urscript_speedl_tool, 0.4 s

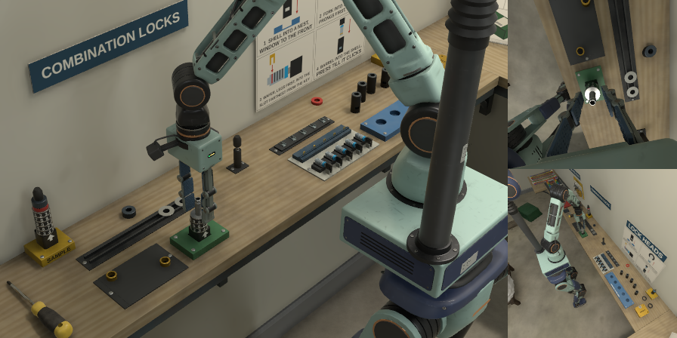R -112 1062 1286, 0 100 1, -71 0 70, 44. Base. Camera 1154, 0 60 80, 100 0 0

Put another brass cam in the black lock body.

speedl(in_tool([0.036, 0.008, -0.107, 0.00, 0.00, 0.00]), a=5)
rq_move(189)
set_base([0.000, 0.000, 0.000])
